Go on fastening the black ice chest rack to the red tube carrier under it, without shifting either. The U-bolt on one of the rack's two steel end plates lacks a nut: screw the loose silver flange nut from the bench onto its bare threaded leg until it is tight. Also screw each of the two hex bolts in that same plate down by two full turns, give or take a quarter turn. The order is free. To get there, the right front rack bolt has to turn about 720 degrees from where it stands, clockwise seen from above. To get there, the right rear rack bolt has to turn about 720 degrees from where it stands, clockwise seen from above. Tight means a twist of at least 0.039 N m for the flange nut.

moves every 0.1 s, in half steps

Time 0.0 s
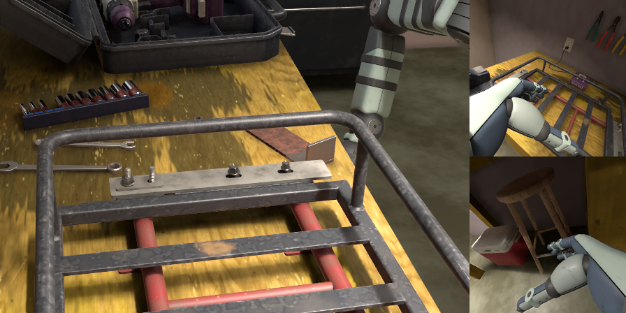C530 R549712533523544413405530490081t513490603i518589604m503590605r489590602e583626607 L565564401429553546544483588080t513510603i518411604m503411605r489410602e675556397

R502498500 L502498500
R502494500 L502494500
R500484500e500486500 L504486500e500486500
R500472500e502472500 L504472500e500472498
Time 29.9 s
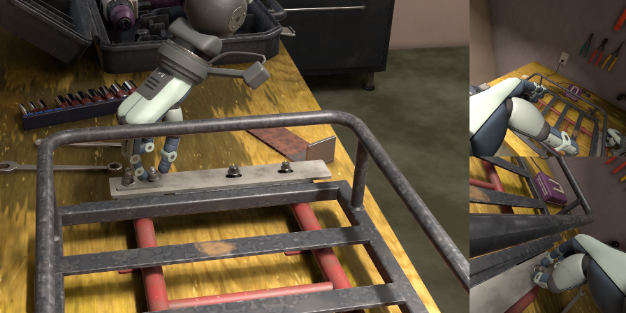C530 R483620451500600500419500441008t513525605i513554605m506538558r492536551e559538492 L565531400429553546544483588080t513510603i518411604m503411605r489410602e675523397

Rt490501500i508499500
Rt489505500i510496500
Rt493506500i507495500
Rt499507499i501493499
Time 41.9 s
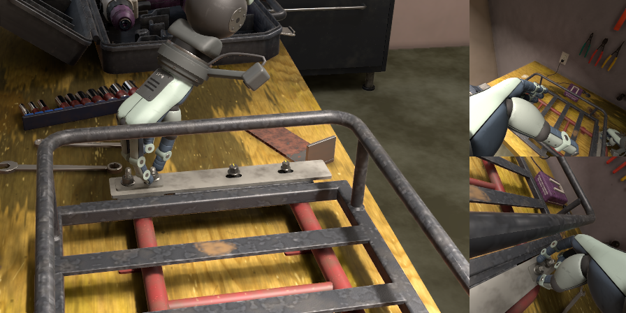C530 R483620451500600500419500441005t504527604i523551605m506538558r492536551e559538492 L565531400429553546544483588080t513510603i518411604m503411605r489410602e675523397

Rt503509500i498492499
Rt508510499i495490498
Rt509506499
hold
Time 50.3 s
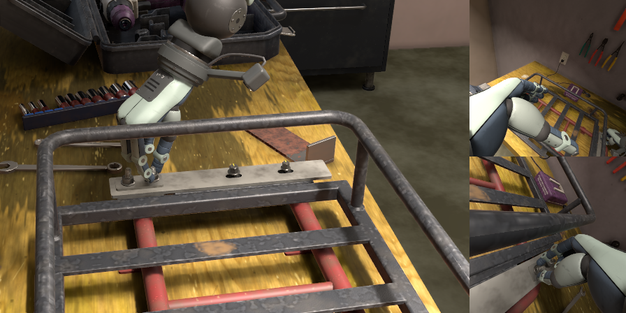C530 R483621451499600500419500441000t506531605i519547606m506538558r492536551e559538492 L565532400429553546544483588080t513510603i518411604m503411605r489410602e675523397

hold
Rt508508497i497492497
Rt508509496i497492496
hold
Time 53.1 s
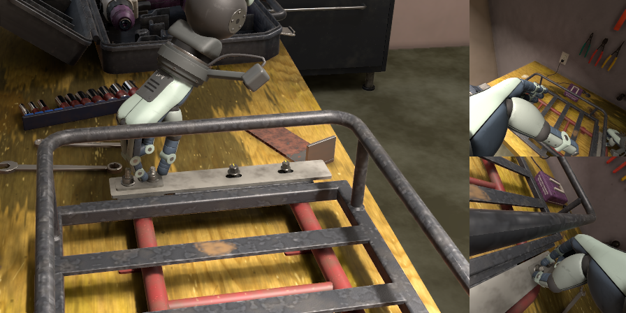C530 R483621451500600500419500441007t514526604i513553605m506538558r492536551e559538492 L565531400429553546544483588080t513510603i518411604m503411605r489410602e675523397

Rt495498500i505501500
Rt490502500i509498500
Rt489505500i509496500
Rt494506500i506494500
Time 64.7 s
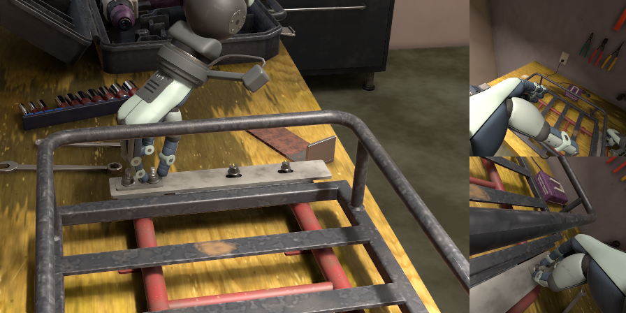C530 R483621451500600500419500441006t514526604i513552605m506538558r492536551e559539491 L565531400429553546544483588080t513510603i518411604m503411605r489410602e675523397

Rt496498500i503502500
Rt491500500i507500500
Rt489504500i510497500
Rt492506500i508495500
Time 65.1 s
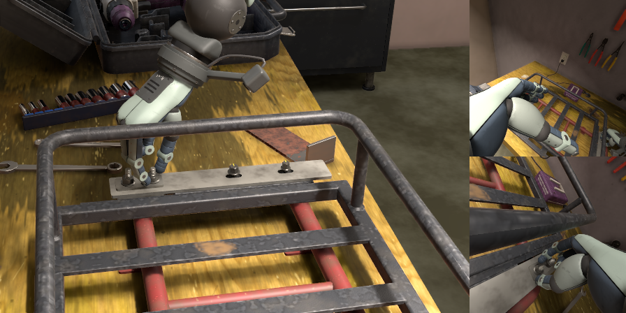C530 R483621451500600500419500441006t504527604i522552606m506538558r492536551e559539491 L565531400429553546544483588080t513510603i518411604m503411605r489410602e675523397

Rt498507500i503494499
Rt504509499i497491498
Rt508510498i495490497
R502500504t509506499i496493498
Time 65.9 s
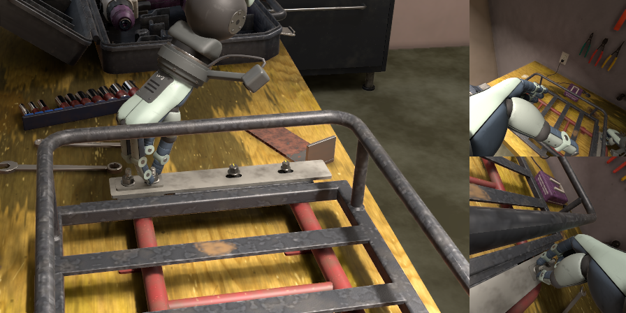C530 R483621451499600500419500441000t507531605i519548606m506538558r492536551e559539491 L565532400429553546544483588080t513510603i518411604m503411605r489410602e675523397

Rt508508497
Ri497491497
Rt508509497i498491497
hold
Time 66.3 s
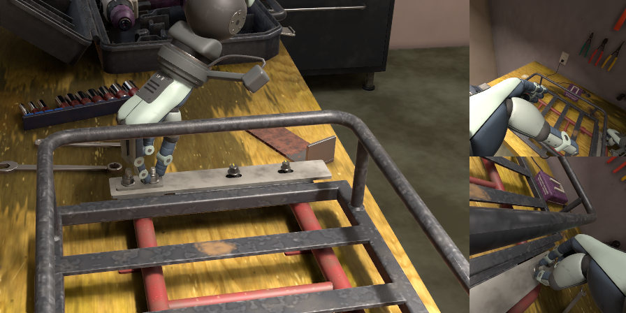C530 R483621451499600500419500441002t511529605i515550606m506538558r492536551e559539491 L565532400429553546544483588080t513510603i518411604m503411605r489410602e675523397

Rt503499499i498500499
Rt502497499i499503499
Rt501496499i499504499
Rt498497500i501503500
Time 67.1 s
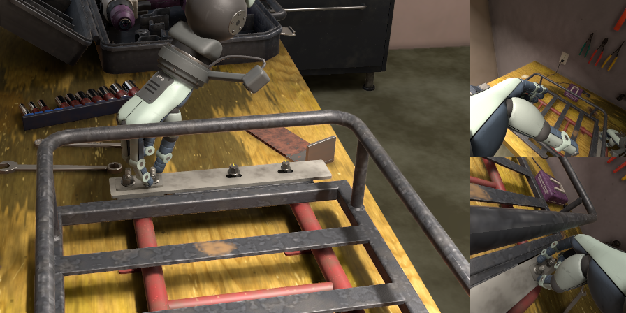C530 R483621451500600500419500441004t503528604i523550605m506538558r492536551e559539491 L565531400429553546544483588080t513510603i518411604m503411605r489410602e675523397

Rt502508500i499493499
Rt507510499i495490497
Rt508510498i495490497
Rt508505499i497494498
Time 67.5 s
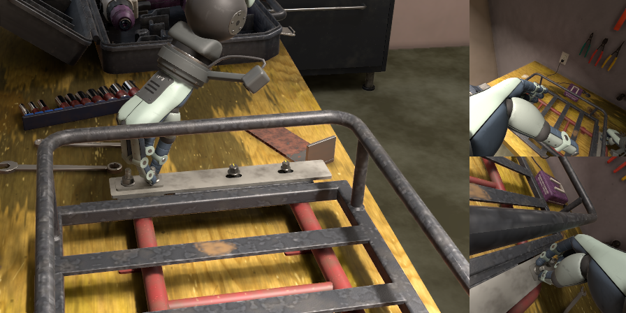C530 R483621451500600500419500441000t504533604i521546605m506538558r492536551e559539491 L565532400429553546544483588080t513510603i518411604m503411605r489410602e675523397

hold
hold
Rt507506499i497494498
Ri497494497
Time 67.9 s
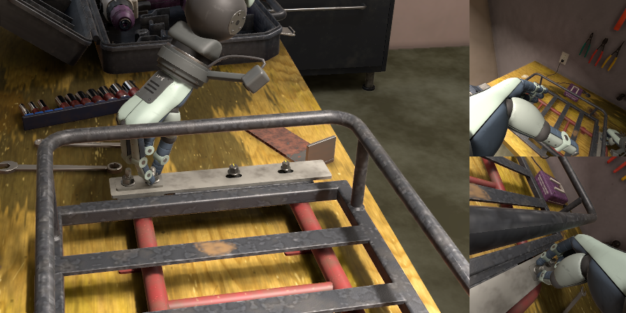C530 R483621451500600500419500441000t506531605i520547605m506538558r492536551e559539491 L565532400429553546544483588080t513510603i518411604m503411605r489410602e675523397

Rt507507498
Ri498493497
hold
Rt506508498
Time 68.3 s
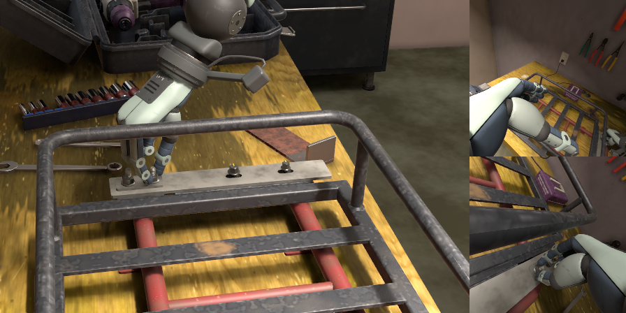C530 R483621451500600500419500441001t508530605i518548605m506538558r492536551e559539491 L565532400429553546544483588080t513510603i518411604m503411605r489410602e675523397

Rt502506498i499494498
Rt499500499i502500499
Rt497496500i503504500
Rt499496500i502504500
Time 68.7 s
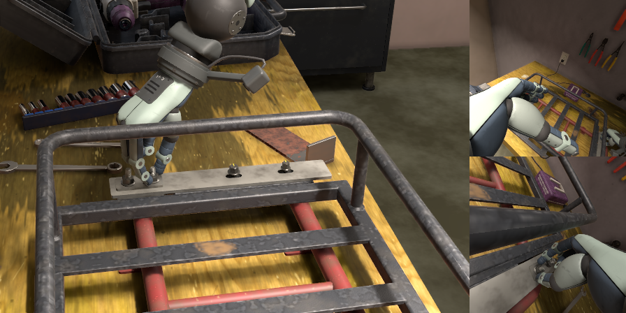C530 R483621451500600500419500441004t506528604i520551605m506538558r492536551e559539491 L565532400429553546544483588080t513510603i518411604m503411605r489410602e675523397

Rt501496500i498504500
Rt504497500i495503500
Rt506498500i494502500
Rt499500500i501500500
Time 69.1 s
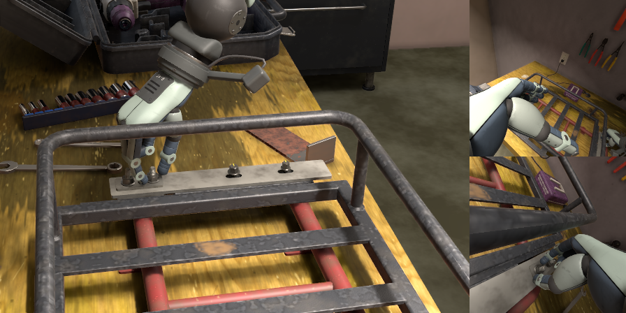C530 R483621451500600500419500441009t511524605i515554605m506538558r492536551e559539491 L565531400429553546544483588080t513510603i518411604m503411605r489410602e675523397

Rt501500500i499500500m500499503r500499502
Rt502500500i497500500m500499505r500499504
Ri496500500m500499504
Rt502499500i498501500r500499503
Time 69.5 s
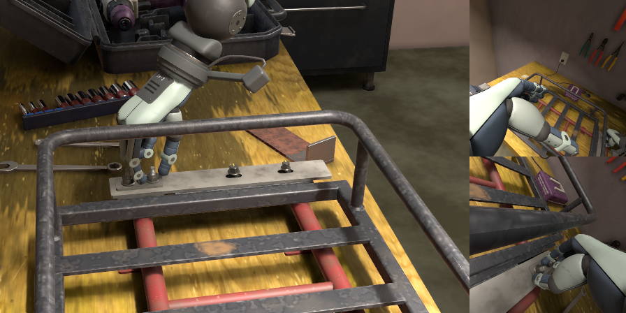C530 R483621451500600500419500441009t512524605i513555605m506537562r492534555e559539491 L565532400429553546544483588080t513510603i518411604m503411605r489410602e675523397

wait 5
R502500504
hold
hold
hold
Rt500504500i500497500
Rt500506500i500495500
hold
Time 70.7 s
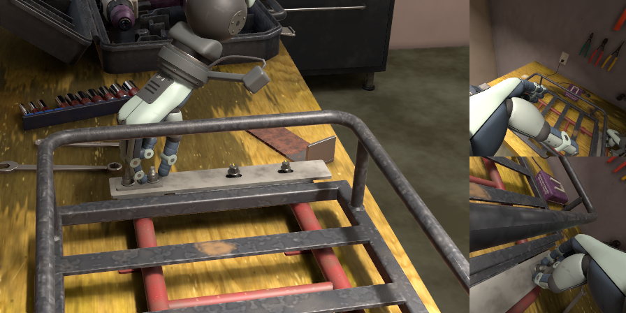C530 R483621451500600500419500441008t512525605i513554605m506537562r492534556e559539491 L565532400429553546544483588080t513510603i518411604m503411605r489410602e675523397

Rt500505500i500495500
Rt501503499i501497499
Rt501507498i501493498m500500498r500500498
Rt501510496i502490496m500500497
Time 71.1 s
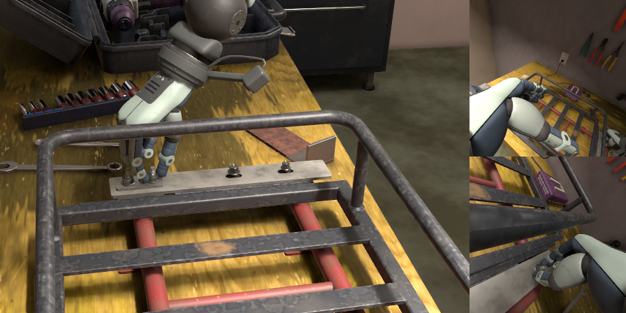C530 R483621451499600500419500441003t512528605i513552606m506537562r492534556e559539491 L565532400429553546544483588080t513510603i518411604m503411605r489410602e675523397

Rr500500497
Rt501510497i502489497m500500497
Ri501490497r500500498
Rm500500497r500500498
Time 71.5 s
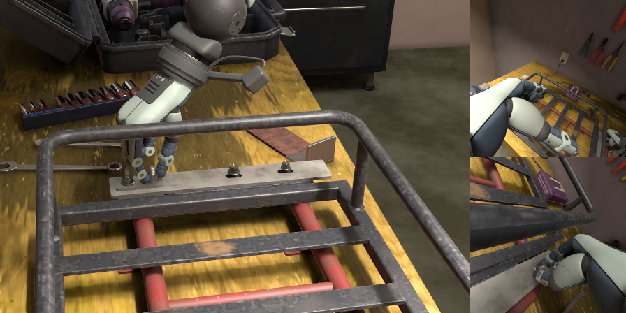C530 R483621451500600500419500441002t513529604i513551605m506537558r492534553e559539491 L565532400429553546544483588080t513510603i518411604m503411605r489410602e675523397

Rr500500498
hold
Rm500500498r500500498
hold
hold
Rm500500498r500501498
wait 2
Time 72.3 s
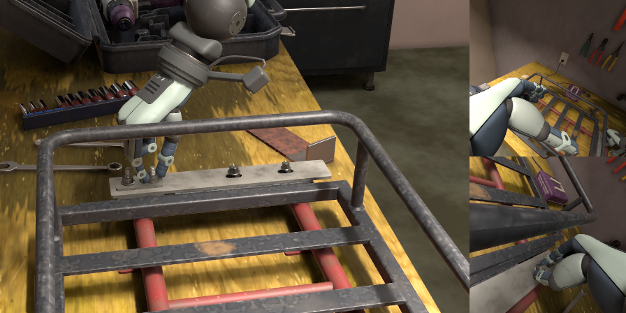C530 R483621451500600500419500441002t513529604i513551605m506537554r492535548e559539491 L565532400429553546544483588080t513510603i518411604m503411605r489410602e675523397

hold
Rm500501499r500501499
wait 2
Rt501505498i501495498m500499501r500499501
Rt500496500i500504500m500499502r500499502
Rt499495500i501505500m500499503r500499503
Rt495497500i505503500m500500503
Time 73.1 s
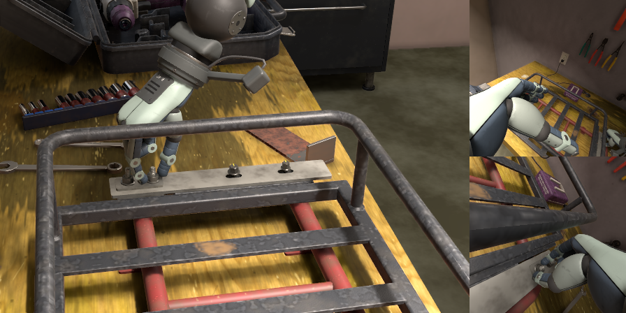C530 R483621451500600500419500441007t512526604i514554605m506537555r492534549e559539491 L565532400429553546544483588080t513510603i518411604m503411605r489410602e675523397

Rt491501500i508499500r500500502
Rt489504500i509496500m500500502
Rt493506500i506494500r500500501
Rt500508499i501493499r500500501
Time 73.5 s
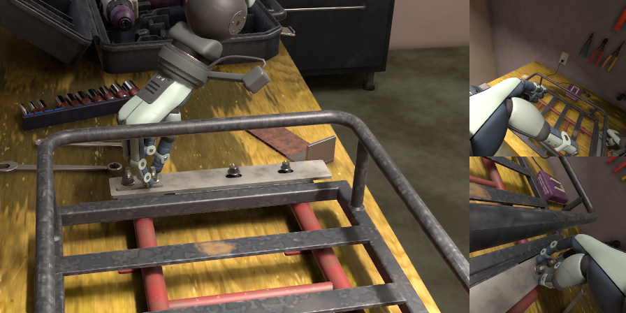C530 R483621451500600500419500441001t502530604i523550605m506537557r492534551e559539491 L565532400429553546544483588080t513510603i518411604m503411605r489410602e675523397

Rt507510499i497490498m500500501
Rt510511498i495489497r500500501
Rt510506500i496492498
Rt509506499i496493497
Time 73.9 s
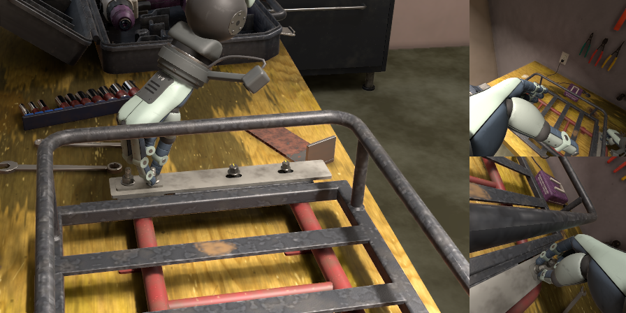C530 R483621451499600500419500441000t506533605i521547606m506537558r492534552e559539491 L565532400429553546544483588080t513510603i518411604m503411605r489410602e675523397

Rt508507498
Rt507508497i496492496r500500501
Rt507509496i496491496m500500501
Rt507510496
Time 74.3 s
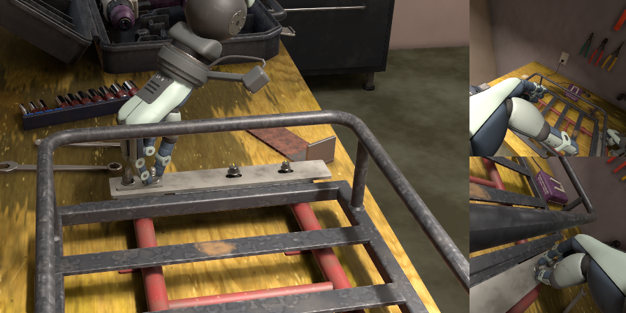C530 R483621451500600500419500441000t510530605i517550606m506537559r492534553e559539491 L565532400429553546544483588080t513510603i518411604m503411605r489410602e675523397

Rt507511496i498490496
hold
hold
Rt501499500i499501500
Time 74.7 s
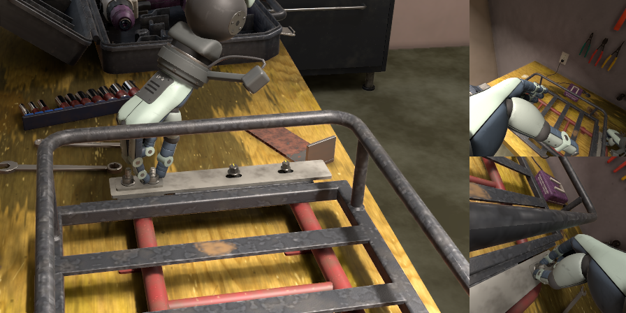C530 R483621451499600500419500441001t514530605i514551605m506537559r492534553e559539491 L565532400429553546544483588080t513510603i518411604m503411605r489410602e675523397

Rt500496500i498504500
Rt500495500i498504500
Rt497497500i502503500
Rt492499500i507500500
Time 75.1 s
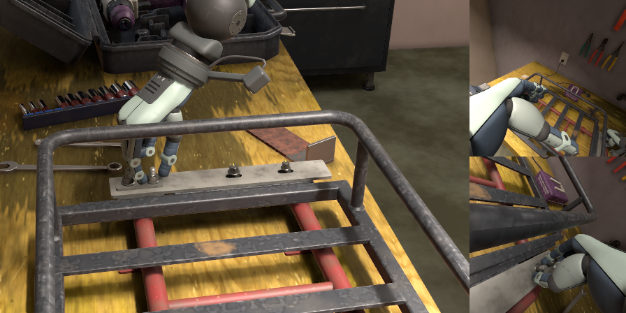C530 R484621451500600500419500441007t513526605i513554605m506537559r492534553e559539491 L565531400429553546544483588080t513510603i518411604m503411605r489410602e675523397

Rt489503500i510497500
Rt490505500i509495500
Rt497507499i504494499
Rt504510498i498491498
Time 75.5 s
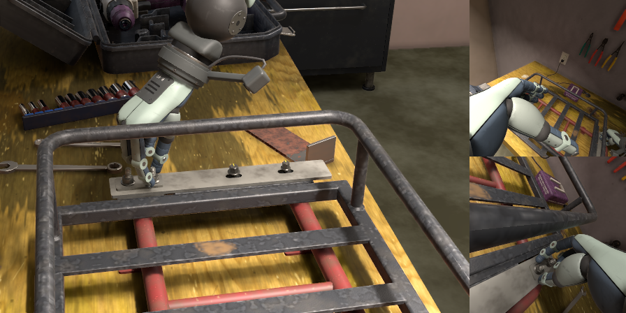C530 R483621451500600500419500441000t502531605i524549605m506537559r492534553e559539491 L565532400429553546544483588080t513510603i518411604m503411605r489410602e675523397

Rt509511498i495489497
Rt510507499i495492498
hold
hold
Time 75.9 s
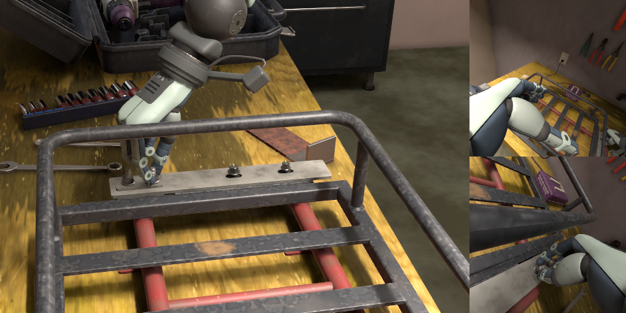C530 R483621451499600500419500441000t507532605i520548606m506537559r492534553e559539491 L565532400429553546544483588080t513510603i518411604m503411605r489410602e675523397

Rt508507498i497492497
Rt508508497i497492496
Rt508509496i496491496
hold
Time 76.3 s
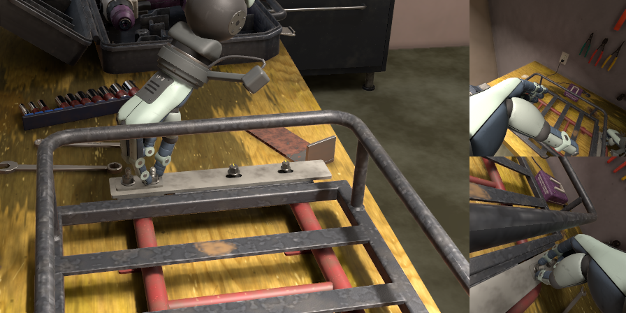C530 R483621451500600500419500441001t510530605i516550606m506537559r492534553e559539491 L565532400429553546544483588080t513510603i518411604m503411605r489410602e675523397

Rt507511496i498490496
hold
Rt502500500i499501500
Rt501497500i499503500
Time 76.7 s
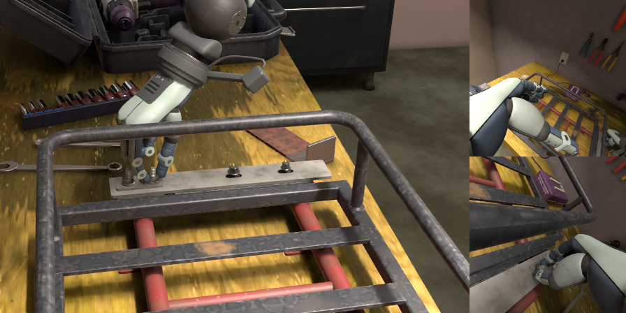C530 R483621451500600500419500441002t513529605i514551606m506537559r492534553e559539491 L565532400429553546544483588080t513510603i518411604m503411605r489410602e675523397

Rt501495500i499505500
Rt499496500i500503500
Rt494499500i505501500
Rt490502500i509498500
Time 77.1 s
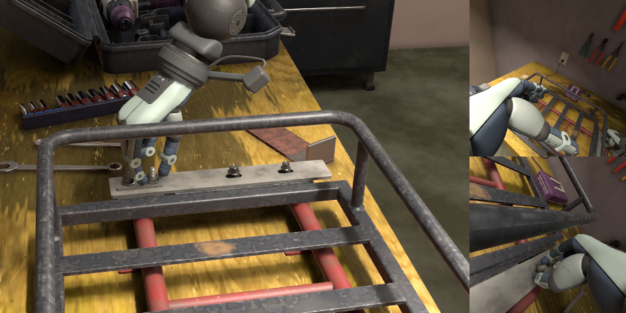C530 R483621451500600500419500441008t510525605i516555606m506537559r492534553e559539491 L565531400429553546544483588080t513510603i518411604m503411605r489410602e675523397

Rt489505500i510495500
Rt494506499i506494499
Rt501508499i500492499
Rt507511498i495490497
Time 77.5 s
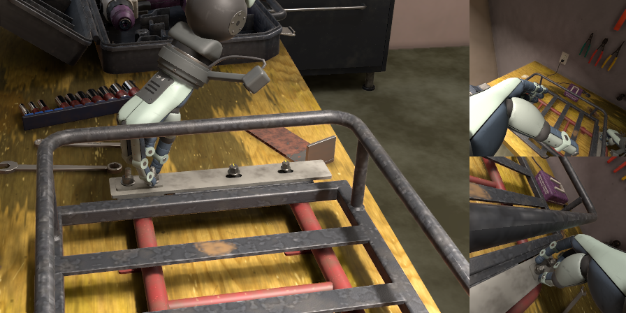C530 R483621451500600500419500441000t504532604i523547605m506537559r492534553e559539491 L565532400429553546544483588080t513510603i518411604m503411605r489410602e675523397

Rt509511498i495489497
Rt509506499i496493498
Rt509506499
Rt509507498i496493497
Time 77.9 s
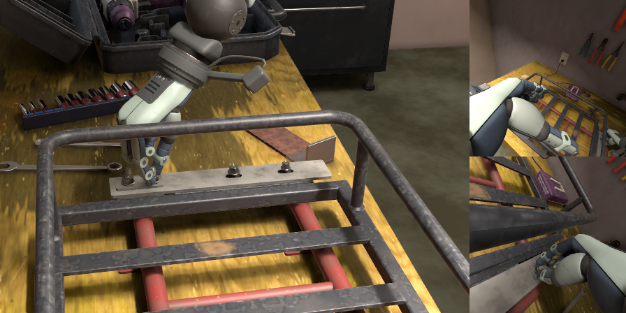C530 R483621451499600500419500441000t506532605i520547606m506537559r492534553e559539491 L565532400429553546544483588080t513510603i518411604m503411605r489410602e675523397

hold
R502500504t508509496i496492496
Rt508510496
hold
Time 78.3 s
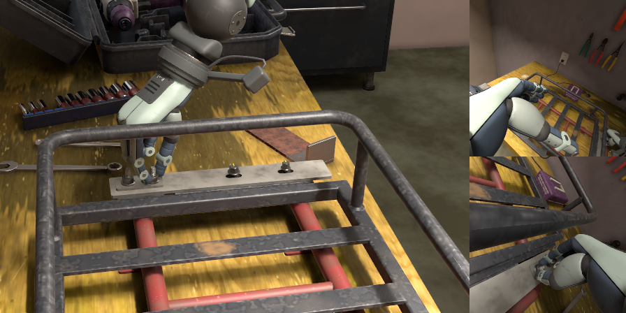C530 R483621451499600500419500441001t511530605i515550606m506537559r492534553e559539491 L565532400429553546544483588080t513510603i518411604m503411605r489410602e675523397

Ri499489496
Rt505512496
Rt502499500i499502500
Rt501496499i499505500
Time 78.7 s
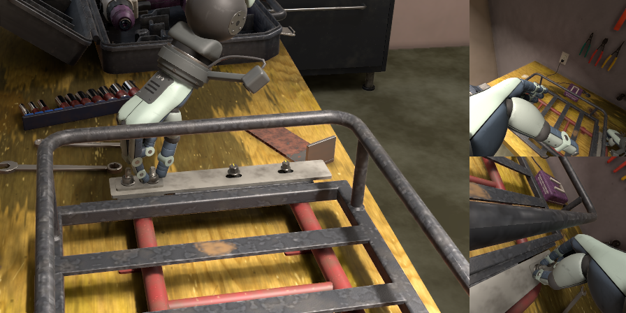C530 R483621451499600500419500441003t513528605i513552605m506537559r492534553e559539491 L565532400429553546544483588080t513510603i518411604m503411605r489410602e675523397

Rt500496500
Rt496497500i503503500
Rt491500500i508499500
Rt489504500i511496500
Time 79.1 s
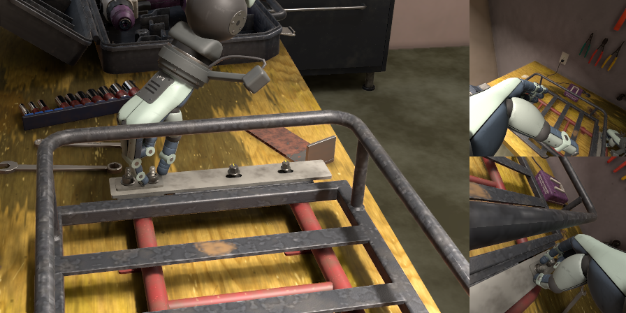C530 R483621451500600500419500441007t508526605i518554605m506537559r492534553e559539491 L565531400429553546544483588080t513510603i518411604m503411605r489410602e675523397

Rt492506500i508494500
Rt498507499i502494499
Rt505510499i497491498
Rt509511498i495489497
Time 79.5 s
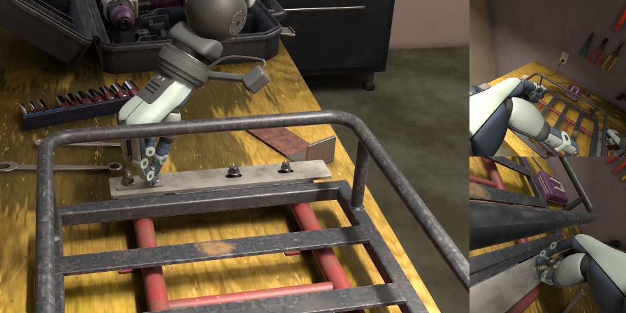C530 R483621451500600500419500441000t504533604i522547605m506537559r492534553e559539491 L565532400429553546544483588080t513510603i518411604m503411605r489410602e675523397

Rt510507499i496493498
hold
Ri496493497
Rt508507498
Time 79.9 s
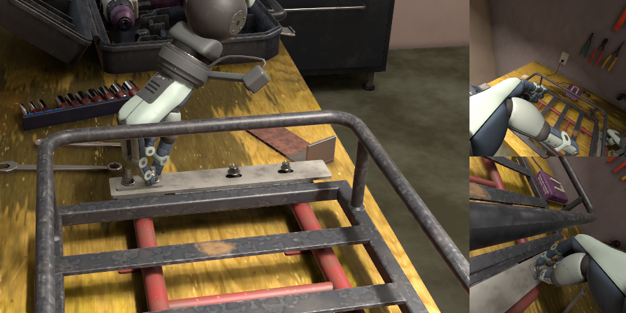C530 R483621451499600500419500441000t507532605i520548606m506537559r492534553e559539491 L565532400429553546544483588080t513510603i518411604m503411605r489410602e675523397

Rt508508497i496492497
Rt509509496i497491496
Rt508510496
Rt507511496
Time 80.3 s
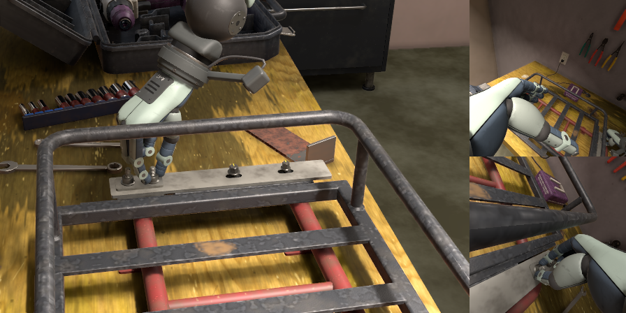C530 R483621451499600500419500441001t511530605i515550605m506537559r492534553e559539491 L565532400429553546544483588080t513510603i518411604m503411605r489410602e675523397

Rt506512496i500489497
Rt502500500i498501500
Rt502497500i498504500
Rt501495500i498504500
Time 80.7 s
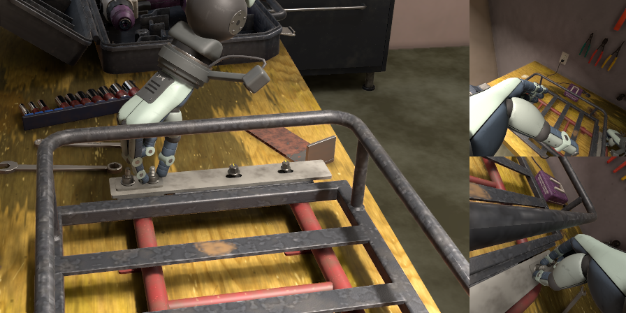C530 R484621451499600500419500441005t513528605i513553606m506537559r492534553e559539491 L565531400429553546544483588080t513510603i518411604m503411605r489410602e675523397

Rt498497500i501503500
Rt493499500i506501500
Rt490503500i510498500
Rt490505500i510496500
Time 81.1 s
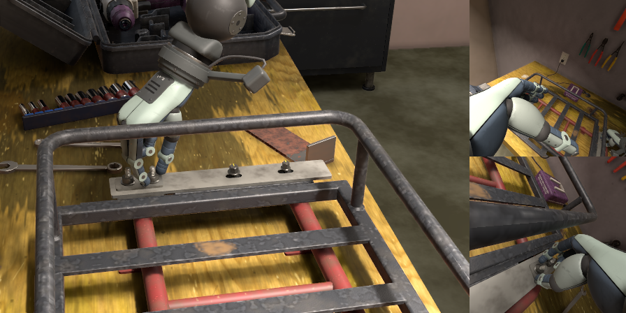C530 R483621451500600500419500441006t505527605i521553606m506537559r492534553e559539491 L565531400429553546544483588080t513510603i518411604m503411605r489410602e675523397

Rt495506499i504494499
Rt502509499i498492499
Rt508511498i495489497
Rt509510498i495490497
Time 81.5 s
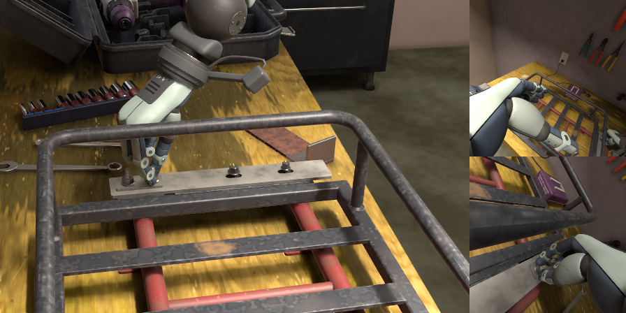C530 R484621451500600500419500441000t504534604i521546605m506537559r492534553e559539491 L565532400429553546544483588080t513510603i518411604m503411605r489410602e675523397

Rt509506499i497494498
Rt509506499
Rt509507498i497493497
Rt509508497
